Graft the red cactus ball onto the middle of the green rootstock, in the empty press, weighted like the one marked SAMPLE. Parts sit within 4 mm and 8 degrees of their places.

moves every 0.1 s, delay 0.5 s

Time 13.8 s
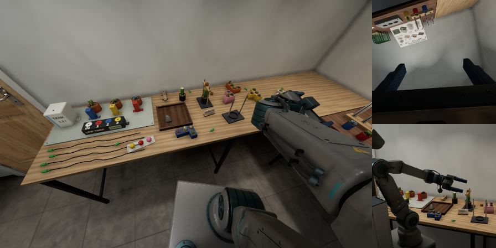C550 R607572327591522535469479593110e537528226

hold
B502500504
B507500515
B515500531
B523501547
R499500502 B529502559
B534502568
R499500501 B537502573
B538503576
B538503577
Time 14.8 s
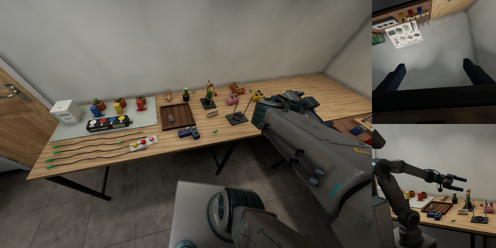C550 R607572327591522535469479593110e536528225

B536503572
B532502563
B527502554
B521501541
B514501527
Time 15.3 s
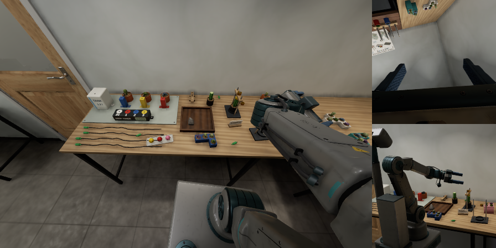C550 R607572327591522535469479593110e536528224

R501500499 B506501511
R501500498
R501500498
hold
hold
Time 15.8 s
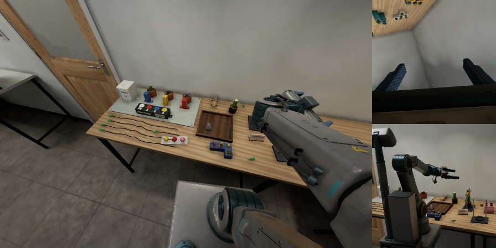C550 R607572327591522535469479593110e537528225

R499506509501500501470 B500500500
R499513519503500503500
R498521528506500507500
R497525530509499511500
R496524528512499513500
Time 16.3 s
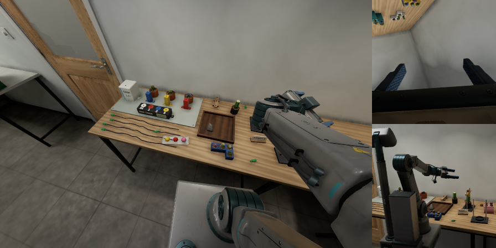C550 R607572327591522535469479593110e537528226

R497522525513500514500
R497521523512501515500
R497520522512501516500
R497519522512501516500
R497520521511502516500
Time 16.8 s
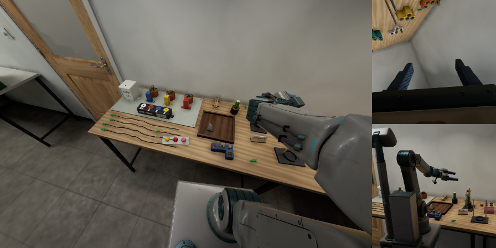C550 R606581338588529538472466590080e539524237

R496520521510503516500
R496520522510503516500
R496519522510503516500
R497520521510503516500
R496519521510504517500
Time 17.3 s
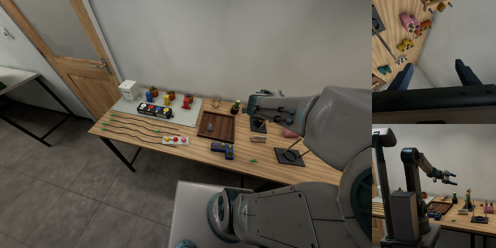C550 R605592350579543545487441580080e542522249

R496519521509504517500
R496519522508505517500
R496520521508505517500
R496519522508506517500
R496518521507506517500
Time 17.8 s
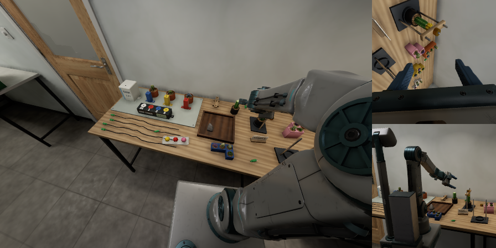C550 R603602361567555549510427568080e544521261

R496518522506506517500
R497519522506506517500
R496519521506507517500
R496519521505507517500
R495518521504507517500
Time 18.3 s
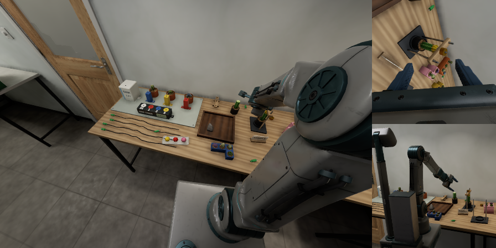C550 R601612373553567553539426554080e546522273

R496518521504507518500
R496518521504508518500
R496518521503508518500
R495519521502508518500
R496519521502509518500
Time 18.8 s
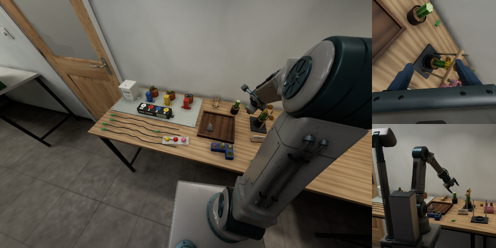C550 R599622384537575554566437541080e550525286

R495518521501509517500
R495518521500508517500
R495517520500508517500
R497516519500508516500
R496514516500507513500
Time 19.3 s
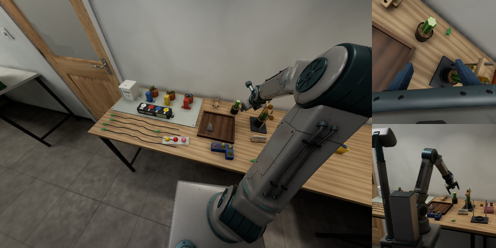C550 R597632395520582554588461527080e564530295

R497511513499506510500
R497509510499505508500
R498507508499503507500
R499504505
R500501501500501501500
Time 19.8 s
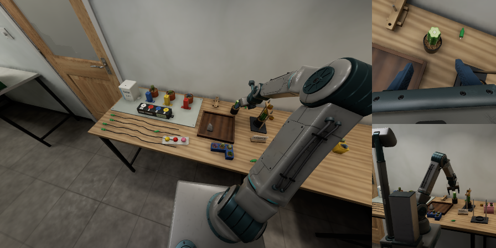C550 R595640406503585552599489512080e578539304

hold
hold
R501506506
R502513512
R502521518
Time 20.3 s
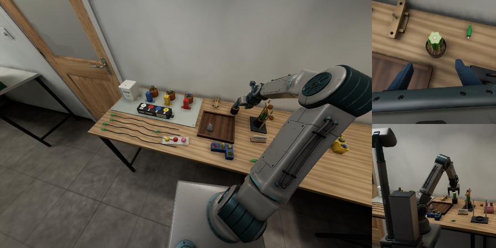C550 R594644410496586551600500506080e584545308

R503526521
R501526520
R501525518
R499522515
R500520512
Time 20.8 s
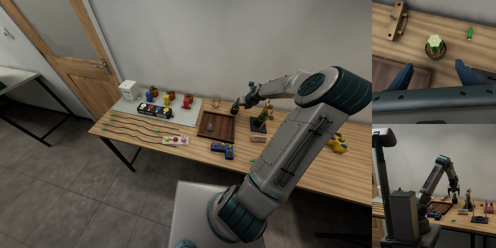C550 R594648413497586551600500506080e584547310

R499515509
R500510506
R500506504
R500503502
hold
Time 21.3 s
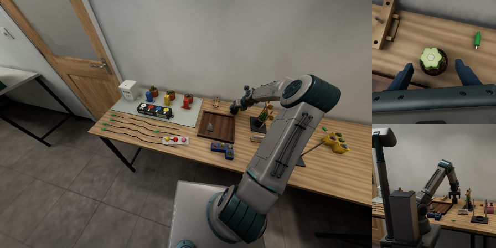C550 R595660422497586551600500506080e586557321

hold
R500500500500500500470
hold
hold
hold
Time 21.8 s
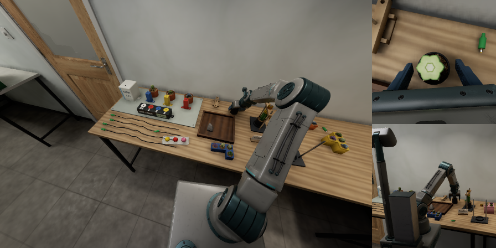C550 R594664425497586551600500506080e586561325

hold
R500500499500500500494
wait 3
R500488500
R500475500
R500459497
